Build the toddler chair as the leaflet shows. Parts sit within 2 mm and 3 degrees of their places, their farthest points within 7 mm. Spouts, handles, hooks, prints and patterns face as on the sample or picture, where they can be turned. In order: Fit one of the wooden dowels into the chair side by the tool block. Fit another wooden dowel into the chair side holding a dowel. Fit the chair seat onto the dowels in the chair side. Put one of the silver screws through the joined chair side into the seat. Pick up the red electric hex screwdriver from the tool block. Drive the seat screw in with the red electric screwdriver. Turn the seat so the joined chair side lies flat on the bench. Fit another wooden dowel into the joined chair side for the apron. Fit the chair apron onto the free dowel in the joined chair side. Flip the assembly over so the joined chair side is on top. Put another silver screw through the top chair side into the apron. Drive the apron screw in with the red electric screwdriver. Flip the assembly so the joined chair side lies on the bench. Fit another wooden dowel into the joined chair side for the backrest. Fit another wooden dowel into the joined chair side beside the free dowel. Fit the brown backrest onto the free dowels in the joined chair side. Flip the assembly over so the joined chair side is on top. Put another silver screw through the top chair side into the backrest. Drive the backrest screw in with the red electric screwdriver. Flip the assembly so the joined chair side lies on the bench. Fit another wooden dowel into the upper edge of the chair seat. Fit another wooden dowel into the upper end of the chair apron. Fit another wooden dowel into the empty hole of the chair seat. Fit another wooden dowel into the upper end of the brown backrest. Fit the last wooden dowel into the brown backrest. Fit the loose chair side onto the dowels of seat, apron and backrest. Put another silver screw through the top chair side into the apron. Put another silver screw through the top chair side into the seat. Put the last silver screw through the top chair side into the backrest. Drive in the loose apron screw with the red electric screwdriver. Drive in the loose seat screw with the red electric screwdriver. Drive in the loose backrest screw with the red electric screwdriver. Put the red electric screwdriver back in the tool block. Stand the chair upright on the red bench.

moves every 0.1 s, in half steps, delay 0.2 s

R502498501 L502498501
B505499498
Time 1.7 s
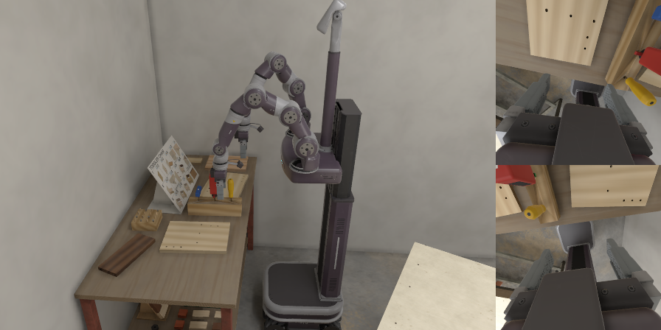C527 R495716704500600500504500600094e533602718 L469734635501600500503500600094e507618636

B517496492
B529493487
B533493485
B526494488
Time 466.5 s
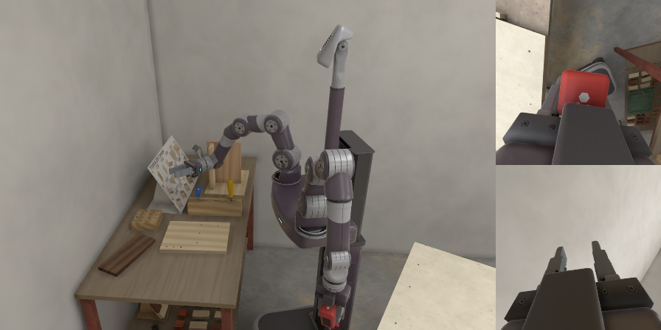C527 R412712644419498442558483420046e496659659 L564749470500600500413500549046e562627496

R461480534450526467500
R462480535449526468500
R464480536447526472500
R466482537446528473500
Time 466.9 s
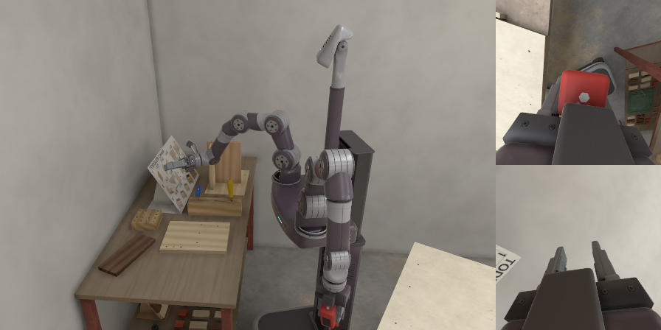C527 R405708650411501454539448424046e495654658 L564749470500600500413500549046e562627496

R466486537444528475500
R468492537445530478500
R470494535444530480500
R472496534443530481500
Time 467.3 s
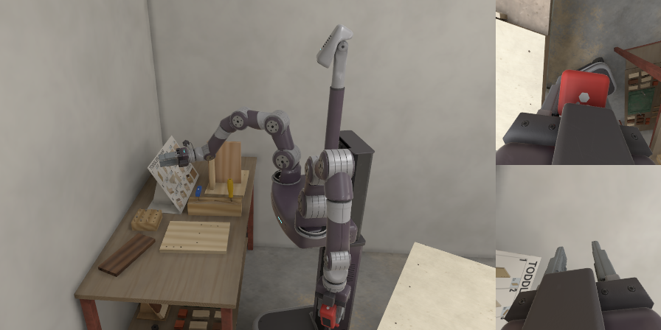C527 R395704659404507473507412452046e493650656 L564749470500600500413500549046e562627496

R475498534444532482500
R479500532443532484500
R480500530444532487500
R480502527444532487500
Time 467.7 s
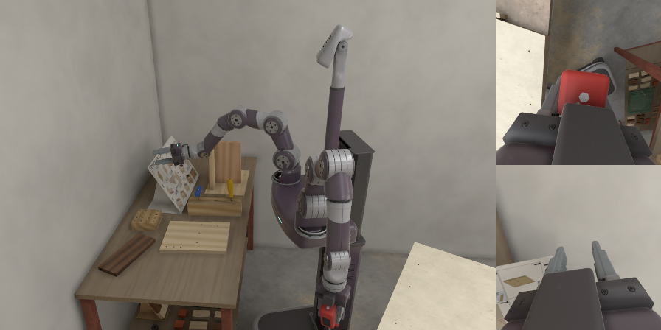C527 R389703666401513491487401494046e492647654 L564749470500600500413500549046e562627496

R483502522447530489500
R491502513468520493500
Re507510493 Le500498500
R501498503496504499475
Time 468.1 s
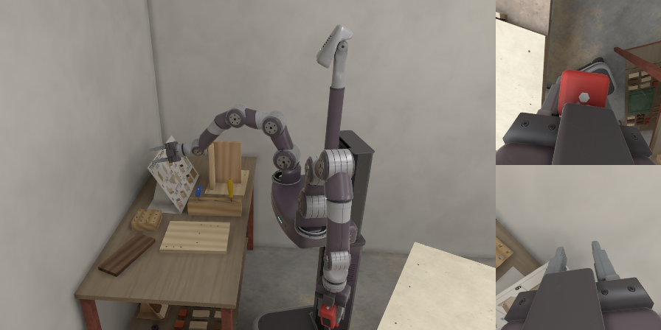C527 R384704672403523507482410539046e490645652 L564749470500600500413500549046e562627496

R497502508476514496500
R489506512455526492500
R486510510446532491500
R486510503445532490500
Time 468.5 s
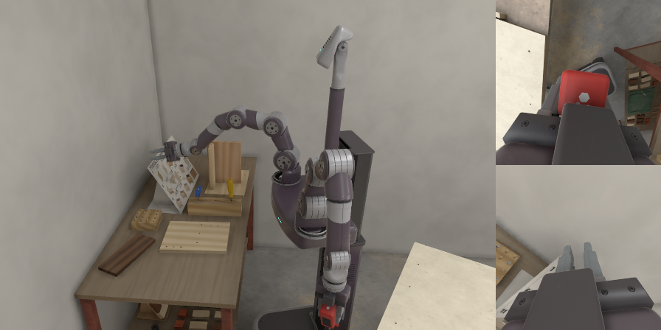C527 R383704673404526511483416551021e490646650 L564749470500600500413500549046e562626496

R486514488448528485500
R486516471456522480500
R487518455467512473500
R486520438476500467500e469486482 Le498498503
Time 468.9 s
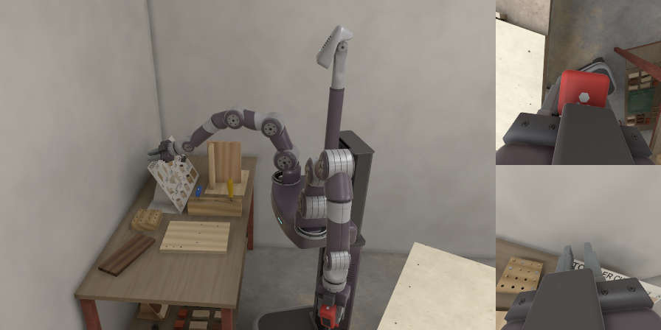C527 R380707673411541519492445583021e487646648 L564749470500600500413500549046e562626496

R490530428481498463500
R493548421483496460500
R497564426481502463500
R501576433475514469500
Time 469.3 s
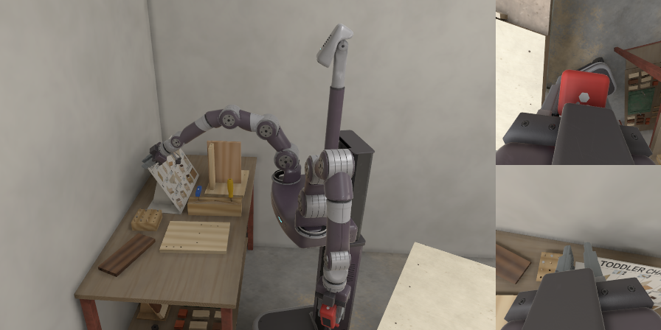C527 R376713660424564513486466593021e481644644 L564749470500600500413500549046e562626496

R504586447472522477500
R505592460473528482500
R507596471477526487500e469558489 Le498498503
R505598482482520491500e474562495
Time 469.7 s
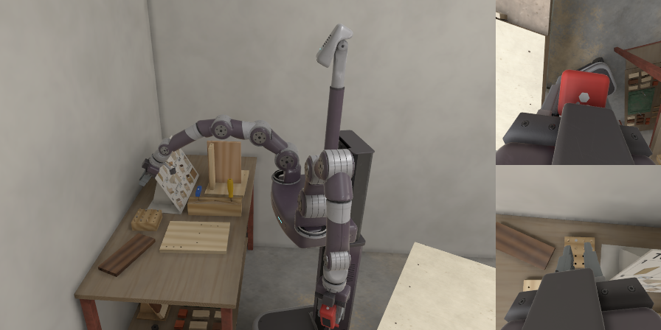C527 R375727647441581506487483598021e472655639 L564749470500600500413500549046e562627496

R504594491489512495500e479566498
R502586497e486562500
R503564499
R502540501
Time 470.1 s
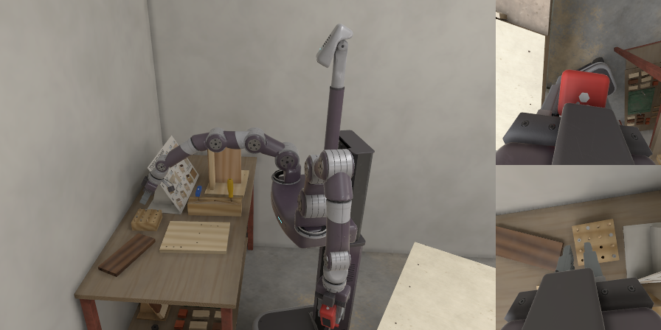C527 R376751640451587503504500600021e466669637 L564749470500600500413500549046e562627496

R503520502
hold
hold
R501500503
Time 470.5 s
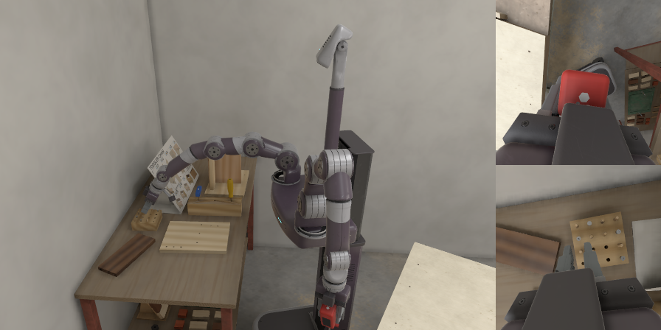C527 R376762640450587502504500600021e465677637 L564749470500600500413500549046e562627497

R501506503
R502512501
R500520500
R499528502499500502500
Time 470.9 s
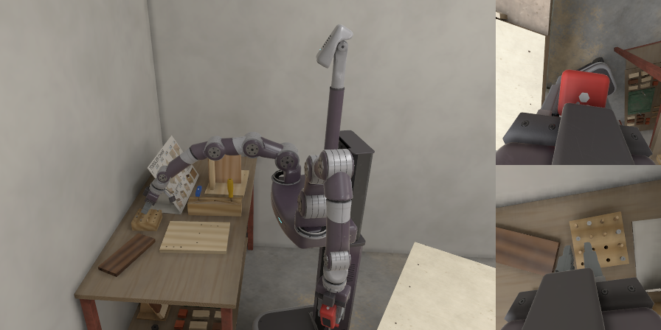C527 R376763640450587502504500600021e465678637 L564749470500600500413500549046e562627496

R499536502
R499534502
R502528501
R502520501
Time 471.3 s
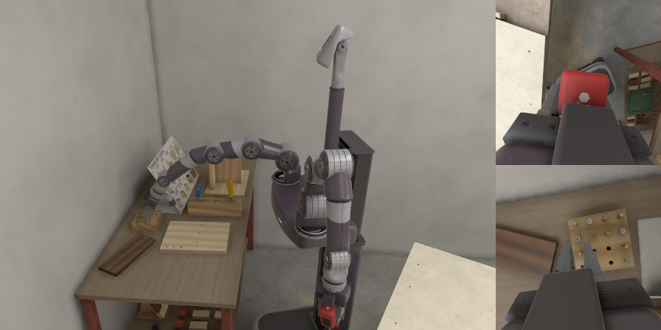C527 R376769640450587502504500600021e464683637 L564749470500600500413500549046e562627496

R502514501
R502508501
hold
hold
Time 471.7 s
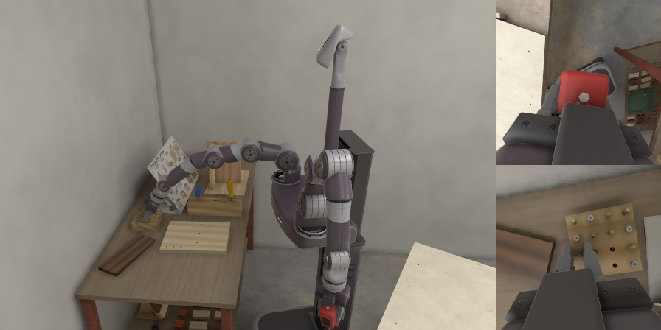C527 R376774640450587502504500600021e464688637 L564749470500600500413500549046e562627496

hold
R502498501500500500479
hold
hold
hold
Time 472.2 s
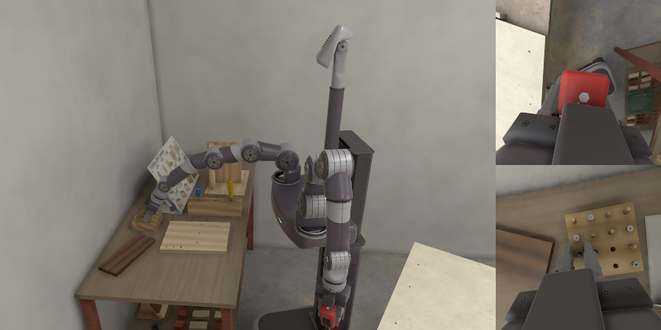C527 R376775640450586502504500600016e464689637 L564749470500600500413500549046e562627496

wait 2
R502492501
R502482501
R504464501
R509448497
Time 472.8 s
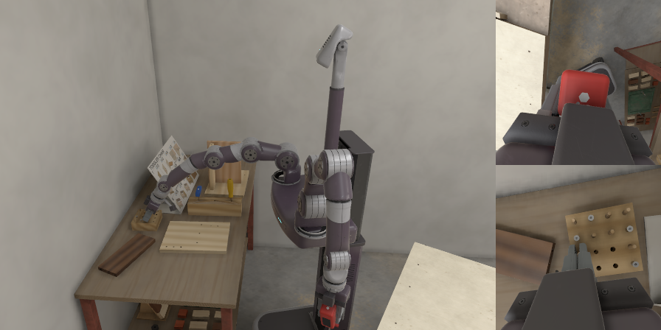C527 R376774640450586502504500600006e464688637 L564749470500600500413500549046e562627496

R519428489500498500500
R528414480500496500500
R538406472499494497500
R547406466499494497500
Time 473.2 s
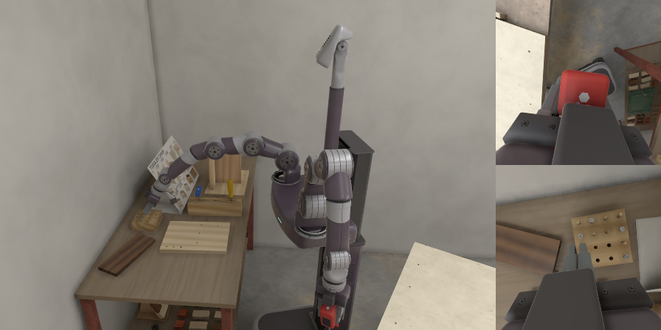C527 R378763639449586502504500600006e465676636 L564749470500600500413500549046e562627496

R550408468499494497500
R552414477499494497500
R557432497499496497500
R564454523501498496500
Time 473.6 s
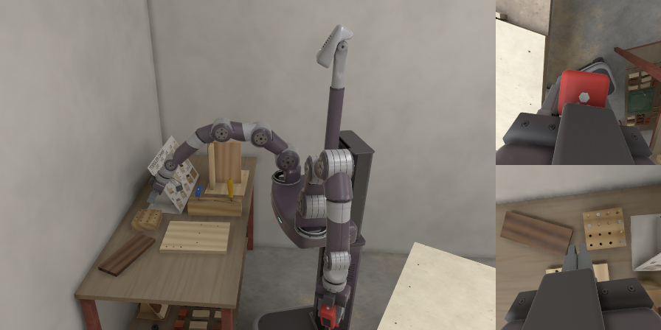C527 R388741631449586500499500600006e473654633 L564749470500600500413500549046e562627496

R567476554500502493500
R569492577500506493500
R572502586500506493500
R578504588502506494500
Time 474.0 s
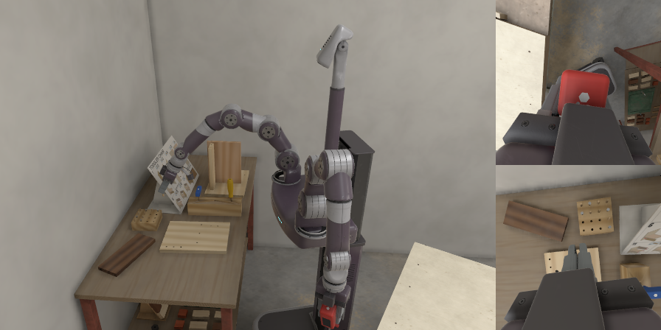C527 R402732638452588500499500600006e483640636 L564749470500600500413500549046e562627496

R581504588502508494500
R582504586499510494500
R585504585499510494500
R587506582499510494500
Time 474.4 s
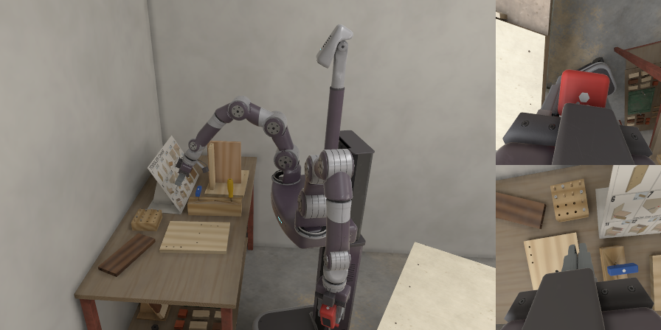C527 R418733657455589502504499600006e492634644 L564749470500600500413500549046e562627496

R588506580499510494500
R588504580499510494500
R589502579498512496500
R588502578498514496500
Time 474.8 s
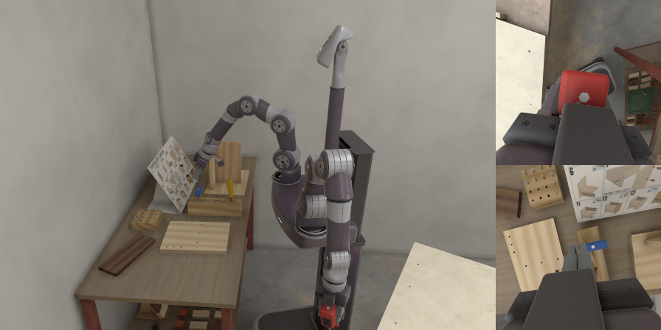C527 R437734674458591504511501599006e503631651 L564749470500600500413500549046e562627496

R587502579499514497500
R586502581498514499500
R583502584500516500500
R581500588500516500500
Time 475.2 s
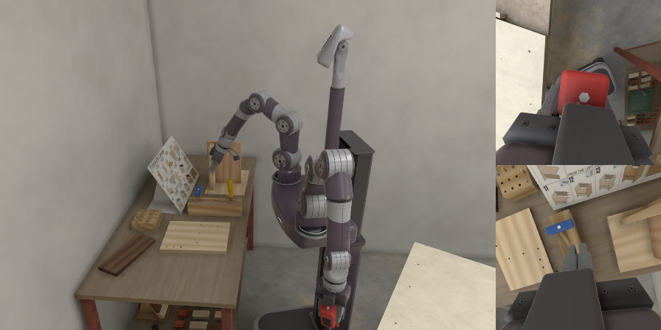C527 R456734690459591507521502598006e514631656 L565749470500600500413500549046e562627496

R578498588500514500500
R576498591502514501500
R573500592501514503500
R572498594502514504500
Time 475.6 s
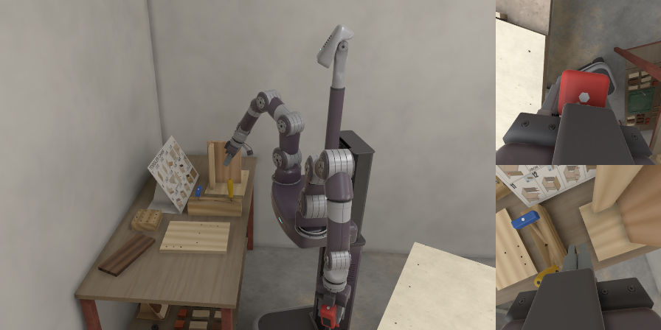C527 R471734706459591510530503595006e522632662 L565749470500600500413500549046e562627496

R571496595505514503500
R569494594505512503500
R569496594505512503500
R571496593505512503500
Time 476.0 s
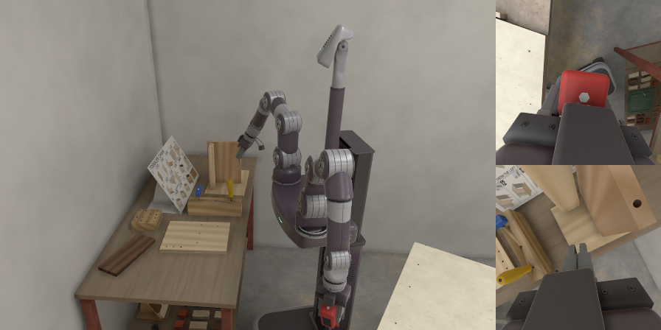C527 R487733726458589515539503592006e529635670 L565749470500600500413500549046e562627496

R568498589506510502500
R562506584506508502500
R539526571
R516548556503500502500
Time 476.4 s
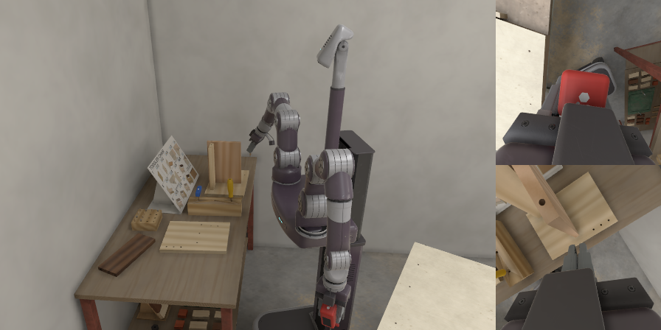C527 R503733748456587521547502588006e535640680 L565749470500600500413500549046e562627496

R488572540504496501500
R467588528503494499500
R457598522502492501500
R453600519502492501500
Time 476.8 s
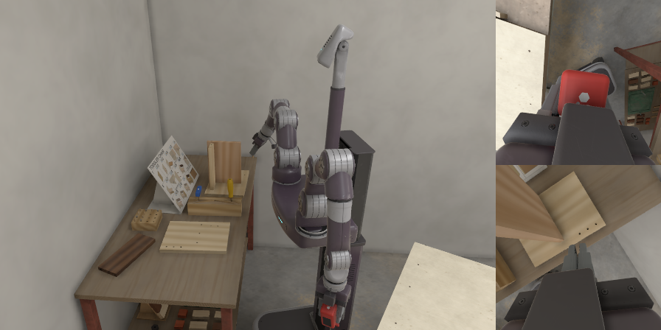C527 R504745759455587522545501589006e537651691 L565749470500600500413500549046e562627496

R457592517502492501500
R465578513503494499500
R474554509503496499500
R482532505
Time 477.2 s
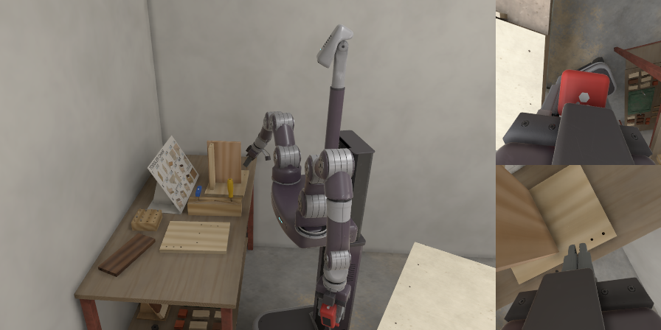C527 R495765763454587519539501592006e532669700 L565749470500600500413500549046e562627496

R492514502
R498504499
hold
hold
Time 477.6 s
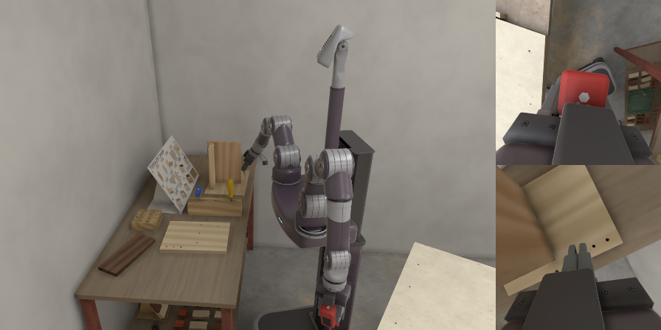C527 R492772764454587519538500592006e529677702 L565749470500600499413500549046e562627496

hold
hold
R498500499
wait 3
R499504497
R498510499498500496500
R498518499497500493500
R498522499498500492500
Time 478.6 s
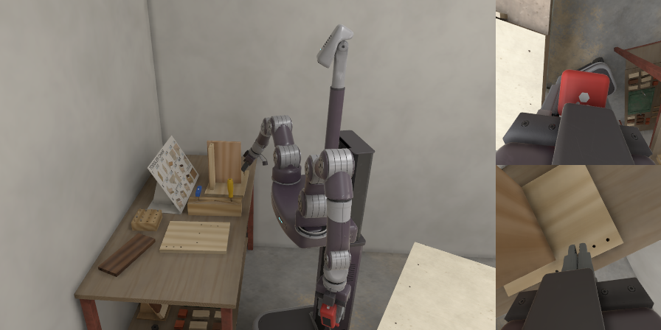C527 R492772764454587519538500592006e529677702 L565749470500600500413500549046e562627496

R498522499500500493500
R498520499499500494500
R500516500
R500510500
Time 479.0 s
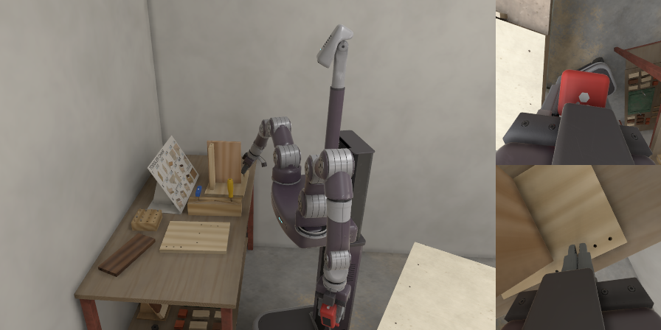C527 R492777764458589518538500592006e527680703 L565749470500600500413500549046e562627496

R499508497
R499506497
hold
hold
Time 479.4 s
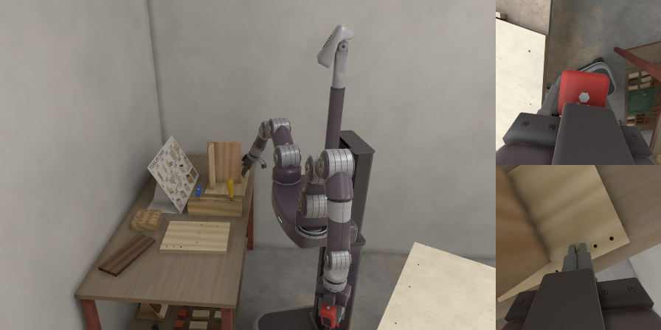C527 R492779764459590518538499592006e527683703 L565749470500600500413500549046e562627496

R498508499
R498510499
R498514499
R496518499
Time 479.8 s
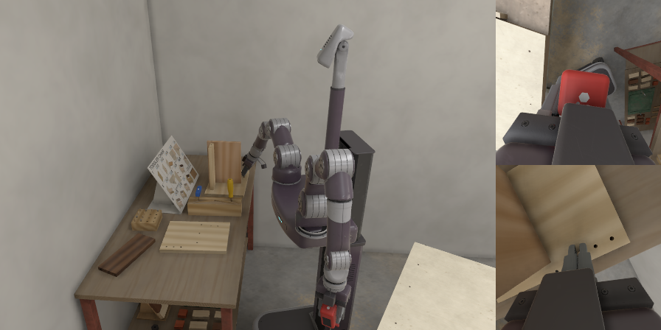C527 R492780764459590517538499592006e527683703 L565749470500600500413500549046e562627496

R496522499
R496524499
R493524500
R494524501
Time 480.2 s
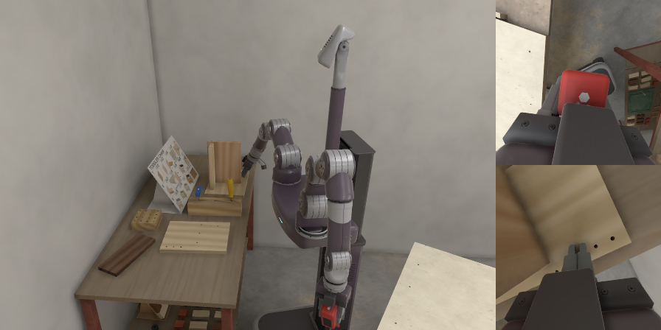C527 R492781764459590518538499592006e527684704 L565749470499600500413500549046e562627496

hold
hold
hold
R493524500
hold
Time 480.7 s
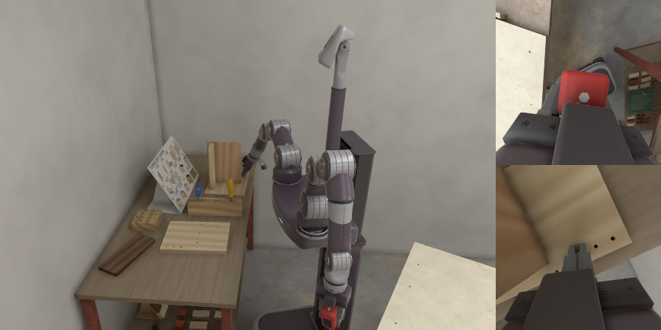C527 R492781764459590518538499592006e527685704 L565749469499600500413500549046e562627496

R493526500
hold
R494526501
hold
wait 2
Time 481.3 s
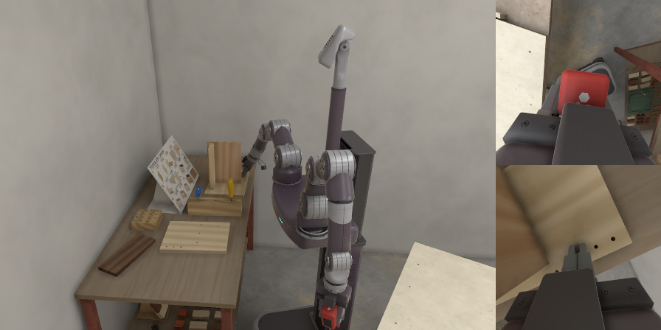C527 R492782764459590518538499592006e527686704 L565749469499600500413500549046e562627497

R496522499
R496518499
R497512498
R498506499
